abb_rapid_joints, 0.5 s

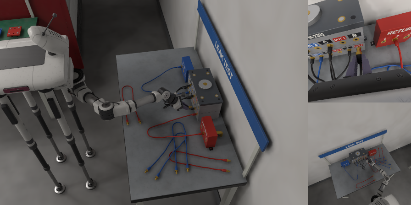R joints 63 102 -96 84 -98 46 29, 936 -206 144, 69 -1 -72, 0 -100 1, 14. Torso joints 634. Base. Camera 556 -1363 1621, 9 64 -76, 99 -16 -2
MoveAbsJ [62.7,102.1,-95.8,84.2,-97.7,45.7,29.4], vmax, fine, tool0;
g_MoveTo 14.0;
Set_torso [634.4];
Set_base [0.0,0.0,0.0];

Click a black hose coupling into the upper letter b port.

MoveAbsJ [58.2,99.6,-97.2,77.9,-98.0,44.8,27.3], vmax, fine, tool0;
g_MoveTo 0.0;
Set_base [0.1,0.0,0.0];
